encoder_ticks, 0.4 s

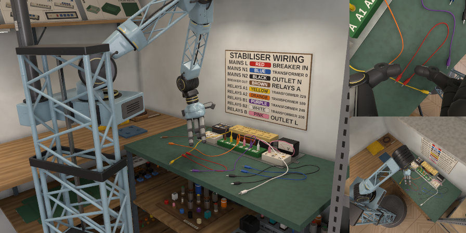R joints 47 52 33 128 88 -39 48, 513 -216 946, -2 -25 -97, -96 -25 8, 26, tips 0 -25 157, 30 124 157, 0 24 160, -30 123 159. Torso joints 706. Camera -857 -792 1505, 85 45 -29, 45 -89 -5
2586,2639,2424,3506,3049,1610,2599,26,0,-25,157,30,124,157,0,24,160,-30,123,159,706

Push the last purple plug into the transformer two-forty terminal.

2767,2664,2460,3500,3322,1685,2229,25,0,-25,158,30,124,156,0,24,160,-30,125,157,706
